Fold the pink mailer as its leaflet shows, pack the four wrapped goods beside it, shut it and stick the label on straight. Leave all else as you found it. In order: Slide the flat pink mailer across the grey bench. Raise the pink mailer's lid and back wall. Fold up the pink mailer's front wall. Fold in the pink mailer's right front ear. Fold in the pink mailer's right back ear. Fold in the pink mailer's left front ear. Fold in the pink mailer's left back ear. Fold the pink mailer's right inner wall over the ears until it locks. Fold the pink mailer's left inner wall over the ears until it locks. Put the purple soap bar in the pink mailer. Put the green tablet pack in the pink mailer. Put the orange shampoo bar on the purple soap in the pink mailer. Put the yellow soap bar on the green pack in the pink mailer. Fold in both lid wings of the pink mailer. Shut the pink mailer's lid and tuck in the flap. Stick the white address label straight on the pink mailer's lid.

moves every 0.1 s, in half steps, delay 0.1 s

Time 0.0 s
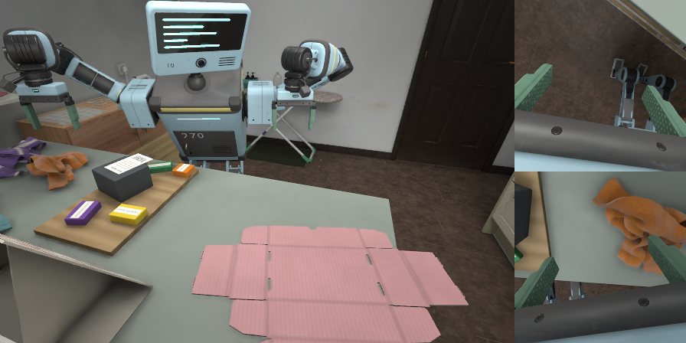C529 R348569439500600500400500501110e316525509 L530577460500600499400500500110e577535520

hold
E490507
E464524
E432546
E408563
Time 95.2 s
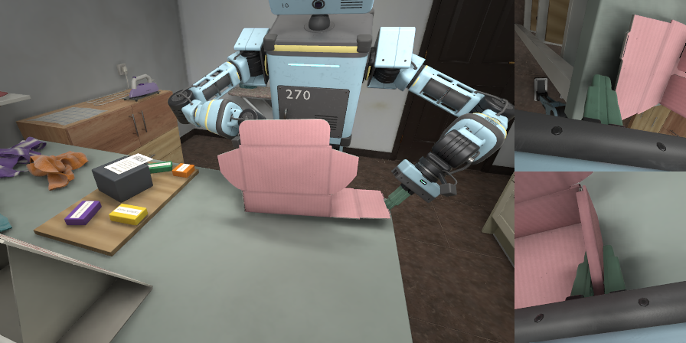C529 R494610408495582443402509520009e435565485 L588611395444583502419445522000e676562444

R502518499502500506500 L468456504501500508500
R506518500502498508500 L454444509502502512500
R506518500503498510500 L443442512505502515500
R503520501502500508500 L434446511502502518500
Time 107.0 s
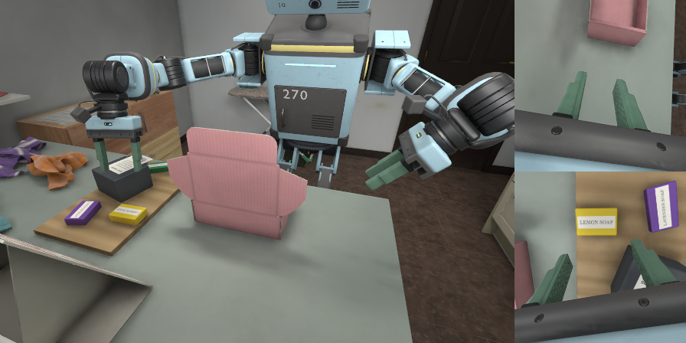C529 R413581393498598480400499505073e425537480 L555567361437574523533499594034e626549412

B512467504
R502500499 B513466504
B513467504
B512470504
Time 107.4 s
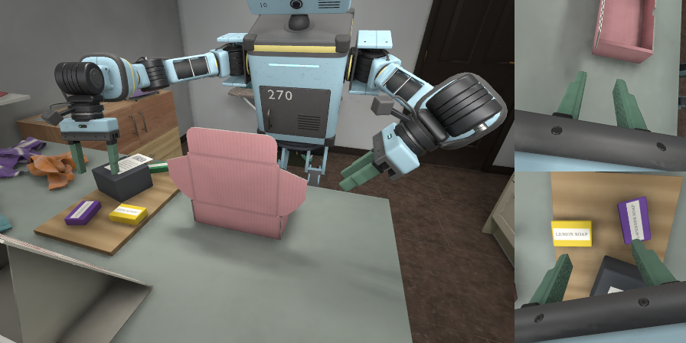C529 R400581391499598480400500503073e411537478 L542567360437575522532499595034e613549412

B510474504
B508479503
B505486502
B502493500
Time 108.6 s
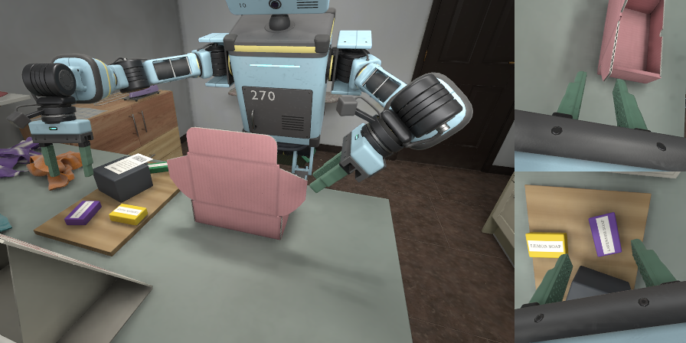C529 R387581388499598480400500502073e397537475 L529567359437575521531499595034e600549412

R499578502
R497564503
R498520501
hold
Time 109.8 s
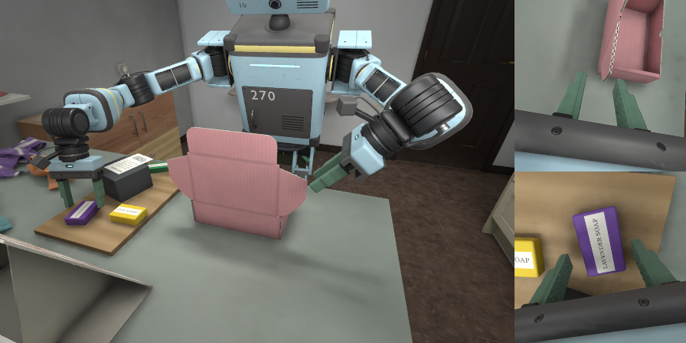C529 R386607390500598480400500501073e397549477 L529567359437575521531499595034e599549412

hold
hold
R498500501500500500497
R498500501500500500496
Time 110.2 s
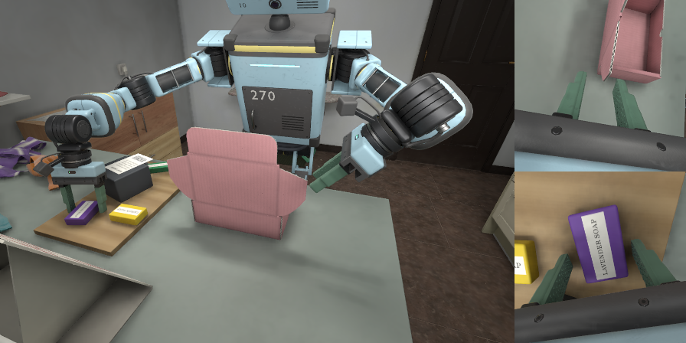C529 R386610390499598480400500501073e398550477 L529567359437575521531499595034e599549412

R500500500
R500500500500500500497
hold
R500500500500500500497
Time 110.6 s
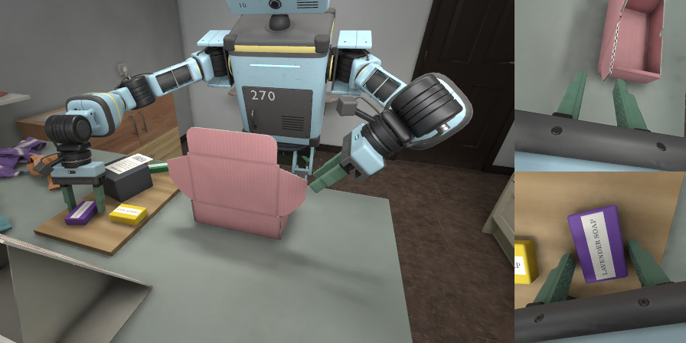C529 R386610390500598480400500501066e398550477 L529567359437575521531499595034e599549412

hold
R500500500500500500497
hold
R500500500500500500497
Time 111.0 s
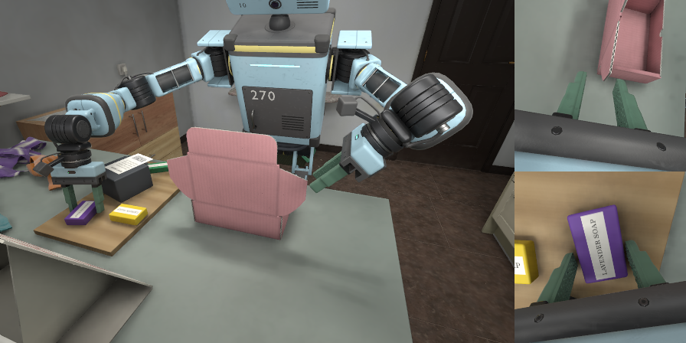C529 R386610390500598480400500501060e398550477 L529568359437575521531499595034e599549412

hold
R500500500500500500497
hold
R500500500500500500497
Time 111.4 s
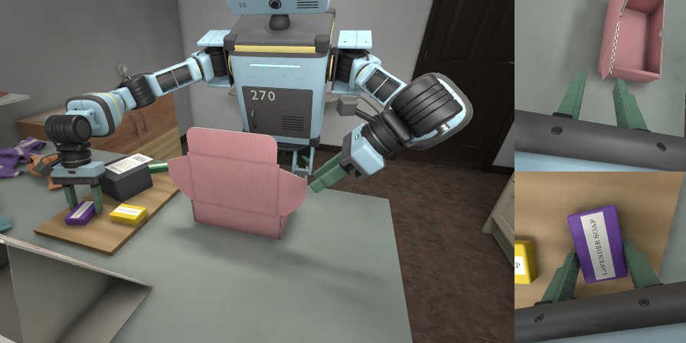C529 R386610390500598480400500501054e398550477 L529568359437575521531499595034e599549412

hold
R500500500500500500497
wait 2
R500498500
R500484500
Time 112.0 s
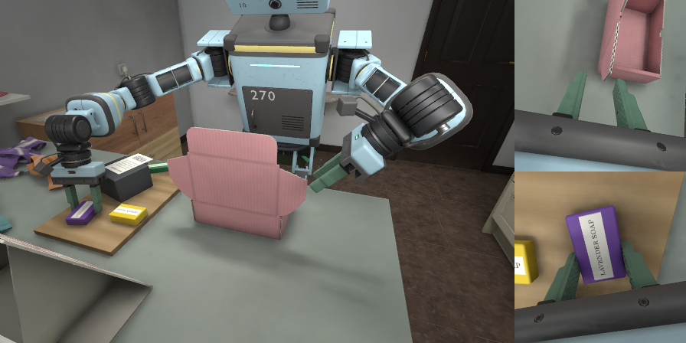C529 R386610390500598480400500501050e398550477 L529567359437575521531499595034e599549412

R500466500e492480502
R500438500e488468503
R501426502e490466503
R502444499
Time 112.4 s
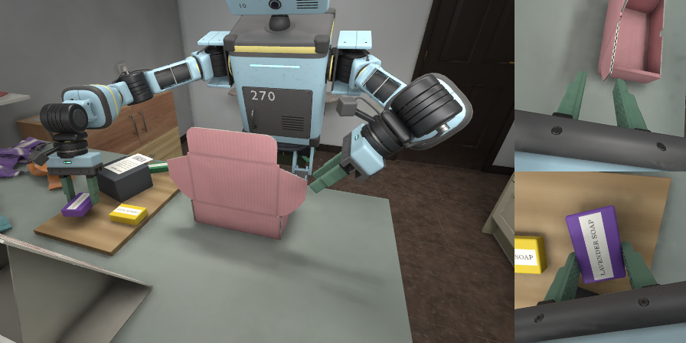C529 R386601390499598480400500501050e396547478 L529568359437575521531499595034e600549412

hold
R500502500
hold
hold
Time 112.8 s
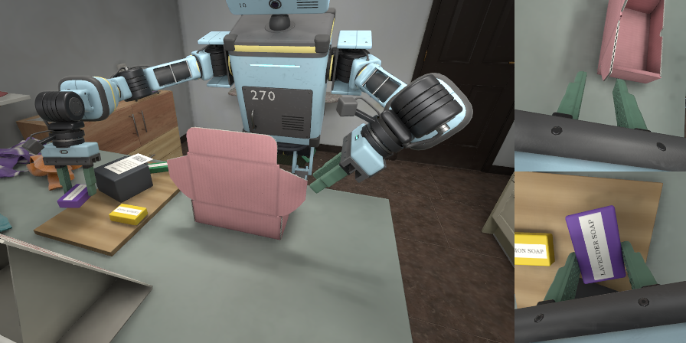C529 R386596390500598480400500501050e396544478 L529568359437575521531499595034e600549412

hold
R533470507500508500500
R567444514500518500500
R583440521500520500500
R587454526500518500500
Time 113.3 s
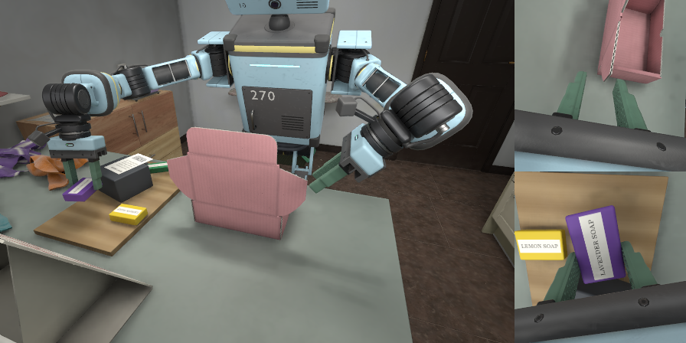C529 R392590391498598480400500507050e394542479 L529567359437575521531499595034e599549412

R591468531500514500500
R593480533500512500500e495494506
R599488537502512499500e500496500
R599492537502510499500e506504492
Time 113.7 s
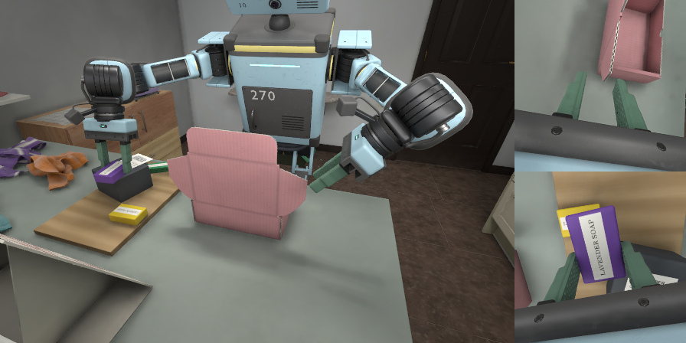C529 R414582398495598479402499520050e393541482 L529567359437575521531499595034e599549412

R601498537502510499500e511506486
R600500533500508500500e515506479
R601504524499506498500e524506470
R598510515501506498500e532510461
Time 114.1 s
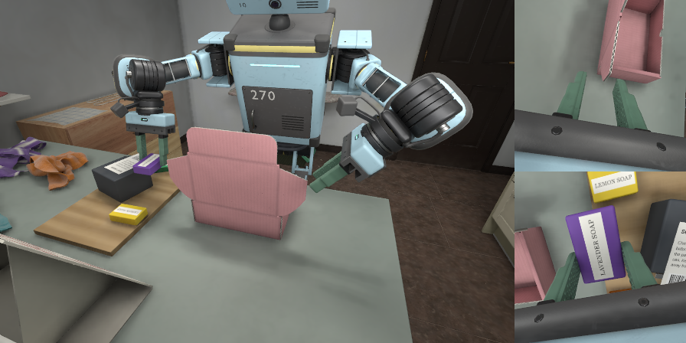C529 R433581405494598480403499526050e395542479 L529567359437575521531499595034e599549412

R601514503e544510451
R599522496500504500500
R598522485500502500500
R601528480
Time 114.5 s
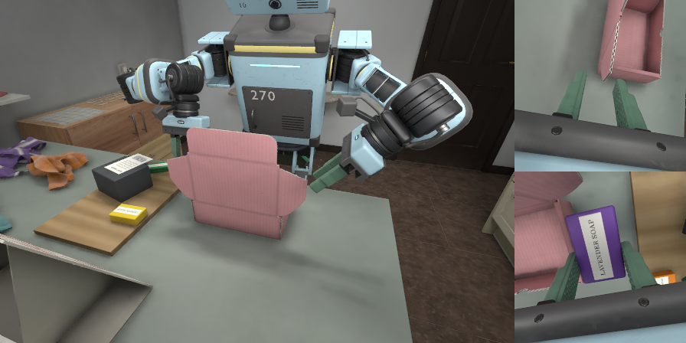C529 R455584406494598480404500529050e403544469 L529568359437575521531499595034e599549412

R599530477
R599530475
R599530477e581508455
R599532477e582506459
